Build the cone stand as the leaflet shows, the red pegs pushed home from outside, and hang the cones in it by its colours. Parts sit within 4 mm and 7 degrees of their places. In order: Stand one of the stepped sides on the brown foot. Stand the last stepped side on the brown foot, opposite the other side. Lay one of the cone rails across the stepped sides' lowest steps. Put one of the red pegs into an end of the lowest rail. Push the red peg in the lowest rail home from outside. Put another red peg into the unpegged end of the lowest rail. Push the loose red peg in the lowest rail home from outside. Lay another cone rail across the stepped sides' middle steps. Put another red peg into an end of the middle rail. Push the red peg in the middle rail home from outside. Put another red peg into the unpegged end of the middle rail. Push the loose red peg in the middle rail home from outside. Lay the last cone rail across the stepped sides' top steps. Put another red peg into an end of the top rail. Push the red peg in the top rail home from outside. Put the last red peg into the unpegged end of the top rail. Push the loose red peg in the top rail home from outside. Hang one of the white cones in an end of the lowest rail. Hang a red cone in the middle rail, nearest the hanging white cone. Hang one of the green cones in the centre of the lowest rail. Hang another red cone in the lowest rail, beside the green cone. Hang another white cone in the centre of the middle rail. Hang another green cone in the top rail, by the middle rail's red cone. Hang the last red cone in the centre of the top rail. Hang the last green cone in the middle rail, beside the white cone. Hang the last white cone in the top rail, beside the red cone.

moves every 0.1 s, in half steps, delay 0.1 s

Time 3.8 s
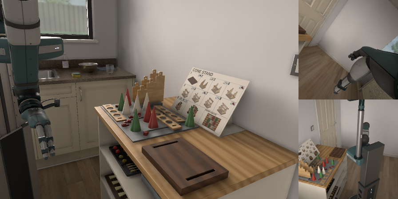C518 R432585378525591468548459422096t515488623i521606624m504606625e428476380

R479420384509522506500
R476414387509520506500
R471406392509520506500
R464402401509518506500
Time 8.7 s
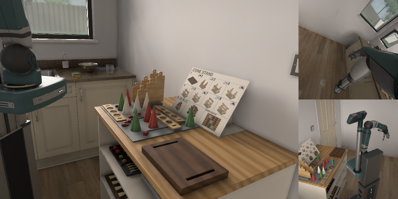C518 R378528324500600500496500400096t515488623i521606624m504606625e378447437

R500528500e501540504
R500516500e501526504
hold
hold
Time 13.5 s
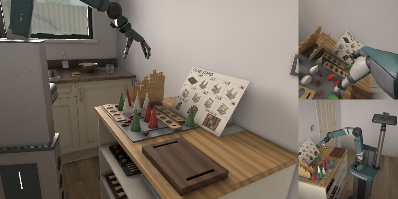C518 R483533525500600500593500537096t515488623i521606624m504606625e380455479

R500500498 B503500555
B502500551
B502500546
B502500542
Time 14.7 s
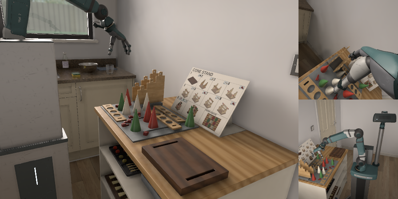C518 R457533558500600500577500564096t515488623i521606624m504606625e372455482

B510500500
B523500499
B531500500
B527500502
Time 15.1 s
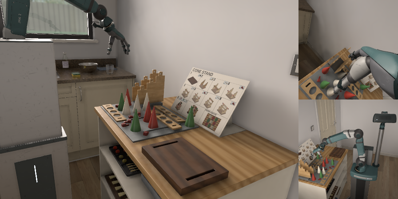C518 R454533562500600500577500564096t515488623i521606624m504606625e370455486

B514500502
hold
hold
hold
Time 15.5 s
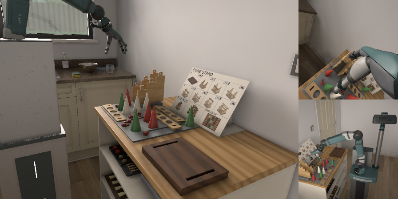C518 R451533567500600500577500564096t515488623i521606624m504606625e366455492

hold
hold
hold
Rm500499500 B500500500
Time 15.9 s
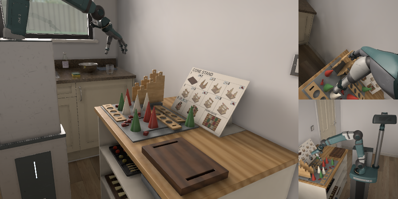C518 R451533567500600500577500564096t515488623i521606624m504606625e366455492

Ri498500500m500485500
Ri496500500m500453485
Ri495500500m501446465
Rm502460454
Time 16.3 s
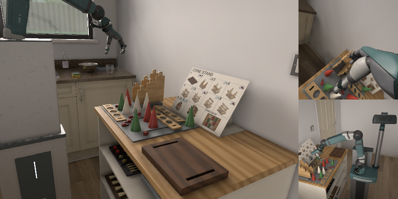C518 R451533568500600500577500564092t515488623i519606624m504584623e366455492

Ri498500500m502483466
hold
Rm500499494
Rm500500498
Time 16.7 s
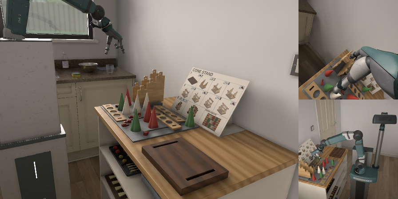C518 R451533568500600500577500564071t515488623i516605624m506543576e366455492

R508502502t500511501i500489501
R523508506500502500500
R551518512500504500500t500507501i500493501
R584528520500508500500t500505500i500496500
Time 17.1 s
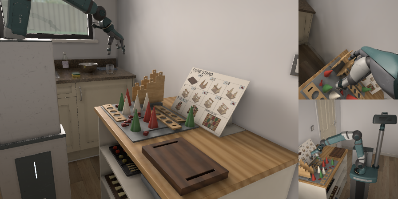C518 R454534568500600500578500563056t515498624i516595625m506544575e368455493

R607536526500510500500t500506501i500493501m500500499
R619540527500510500500t500503500i500498500m500500499
R621540527500510498500t500507500i500493500m500500499
R623540528502510499500t500499500i500502500m500500501
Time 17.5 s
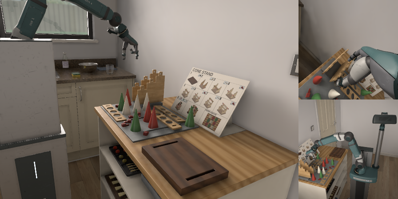C518 R473541573499600500581501559049t515502625i516590626m506544574e384461504

R623540528502508499500m500500501
R625542526500508498500
R621540525500508498500
R615538526502506499500
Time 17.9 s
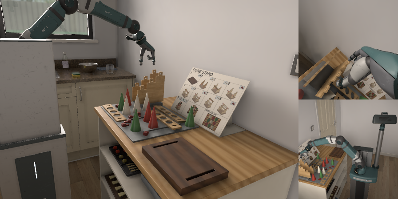C518 R502550580499600500585501553051t515501625i516592626m506544574e404475515

R596532521503506497500
R567522514
R537510507500502498500
hold
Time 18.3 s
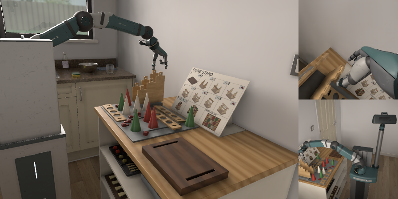C518 R519556584499600501587500550051t515501625i516592626m506544574e420494521

hold
R500500500
R500500500
R500508500
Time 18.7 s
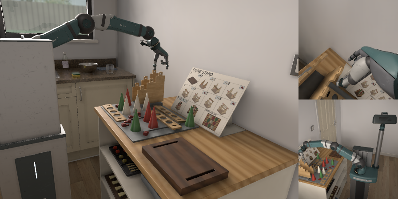C518 R520557584500600501587500550051t515501625i516592626m506544574e421496522

R500522502
R499538504
R499546504
R498546501500500498500
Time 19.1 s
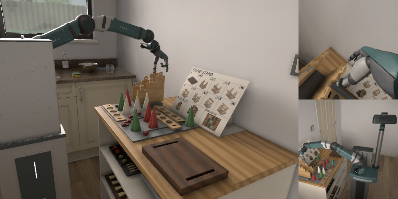C518 R520562585500600501587500550051t515501625i516592626m506544574e422497522

R498538500
R499526498t500502500i500497500
R500512500
Rt500502500i500497500
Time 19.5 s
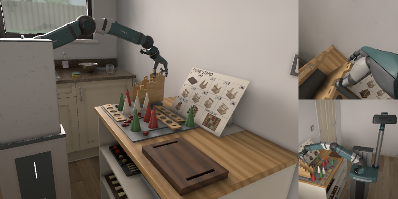C518 R520569585500600501587499550050t515502625i516590626m506544574e422499523

R500500500t500502500i499497500
Rt500502500i500497500
Rt500502500i500497500
Rt500502500i500497500
Rt500502500i500497500
Rt500502500i500497500
Rt500502500i500496500
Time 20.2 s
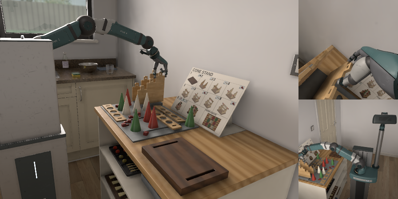C518 R520569585500600501587499550042t515506625i515583626m506544574e422499523

Rt500503500
Rt500504500i500495500m500500499
Rt501517499i501484498m500500497
Rt502529496i503472494
R500492500t502531495i503470493m500500497
R500480500t502533494i503468492m500500497
R500468500t502533494m500500497
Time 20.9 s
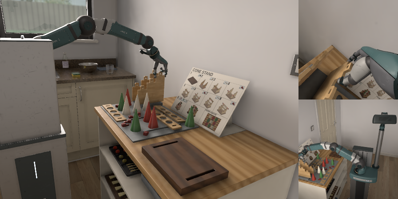C518 R520569585500600501587499550039t515508625i515581625m506544571e422499523

R498462500m500500497
R495450497m500500497
R489432495
R467420484500500502500m500500497
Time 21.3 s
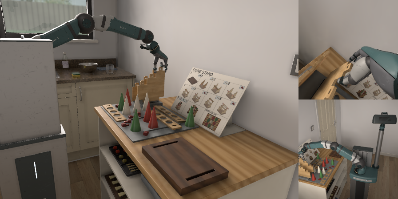C518 R520560585501600501587499550039t515508625i515581625m506544567e421496522

R437418470
R417420459500498502500m500500497
R412426456
R426440464
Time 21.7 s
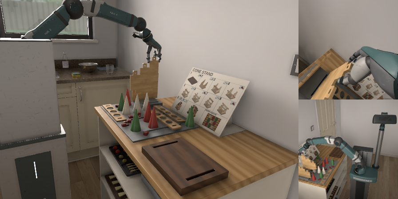C518 R507543578501600501586499550039t515508625i515581625m506544564e410480516

R448460475498498501500t501533494m500501499
R472478487
R489490495
hold
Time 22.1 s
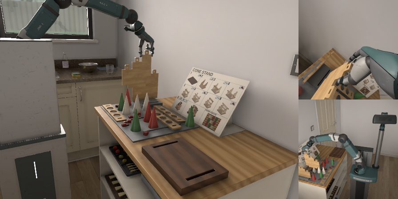C518 R497536573501600501586499551039t515508625i515581625m506545563e399469510

hold
hold
B498500500
B494500500
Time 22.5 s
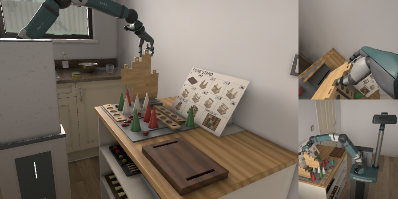C518 R497535573500600501586500551039t515508625i515581625m506545562e399469510

B488500500
B481500499
B473500498
B467500498
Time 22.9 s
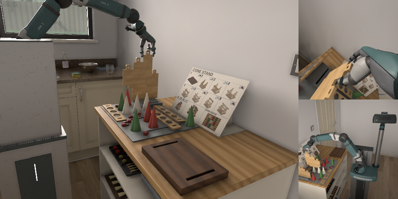C518 R500535568500600500586500551039t515508625i515581625m506545562e402469506

B461500497
B455500497
B450500497
B445500497
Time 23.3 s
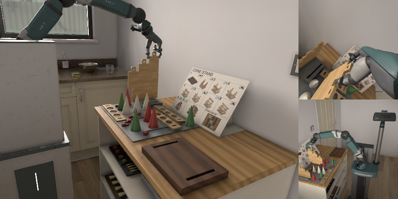C518 R510535553500600500586500551039t515508625i515581625m506545562e410469492

B441500496
B436500496
B433500496
B430500496
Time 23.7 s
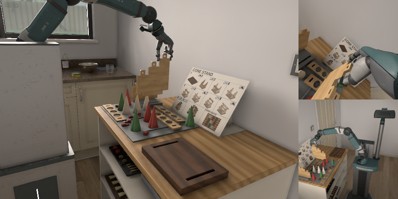C518 R524535529500600501587500550039t515508625i515581625m506545562e423469470

B428500496
B427500496
B426500496
B425501496
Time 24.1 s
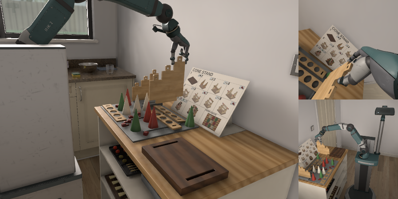C518 R541535502500600501587500549039t515508625i515581625m506545562e439469444

B425501496
B426500497
B427500498
B430500497
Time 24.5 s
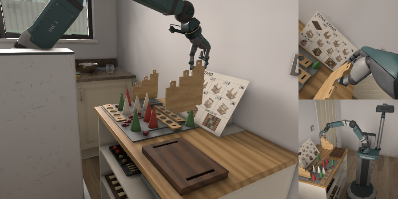C518 R557535473500600501588500548039t515508625i515581625m506545562e455469416

B433500496
B436500497
B439500496
B444500497
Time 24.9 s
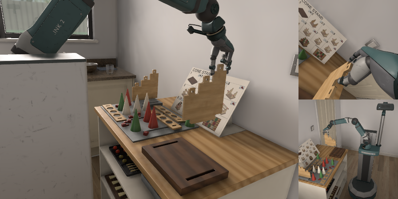C518 R570535450500600501588500547039t515508625i515581625m506545562e470469391

B450500497
B455500497
B460500498
B466500498
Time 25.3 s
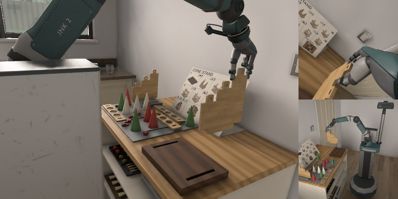C518 R583535427500600501589500546039t515508625i515581625m506545562e481469371

B473500499
B479500499
B486500500
B493500500
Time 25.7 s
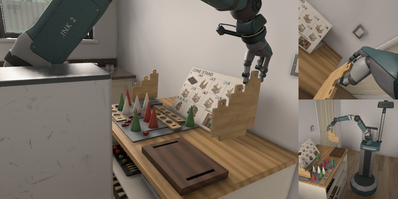C518 R589535417500600501589500546039t515508625i515581625m506545562e487469360

hold
hold
hold
hold
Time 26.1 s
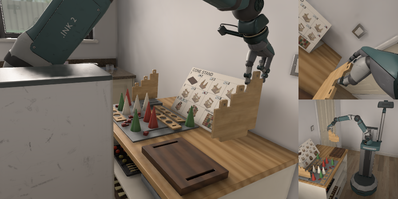C518 R589535416500600500589500546039t515508625i515581625m506545562e487469359

hold
hold
R485510494
R470524487
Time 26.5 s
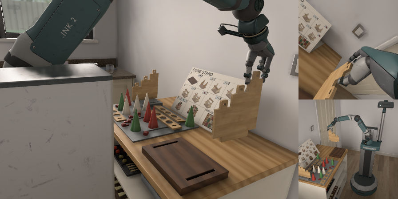C518 R589535416500600501589500546039t515508625i515581625m506545562e487469359

R451538480500498500500
R436550476
R428556472498496501500
R429558470
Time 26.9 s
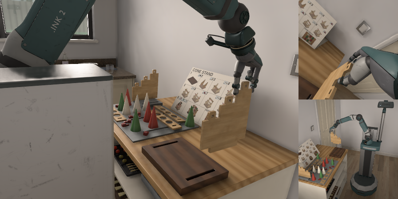C518 R578545412501600501588499547039t515508625i515581625m506545562e481465356

R434556474498498501500
R442556478498498501500
R461552484
R482546491
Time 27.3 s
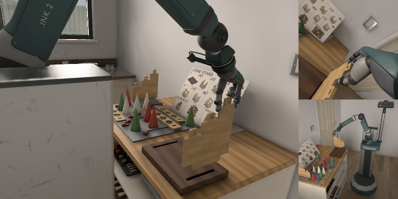C518 R565557406501600499587500549039t515508625i515581625m506545562e474461352

R494534499
R500522500
R500514500
R500510500500500500500
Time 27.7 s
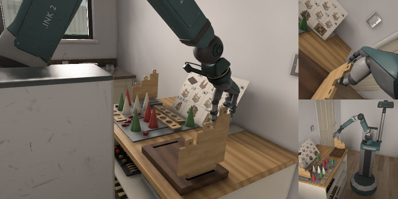C518 R563564406500600499587500549039t515508625i515581625m506545562e476462353

R500506500
hold
hold
hold
R500508500
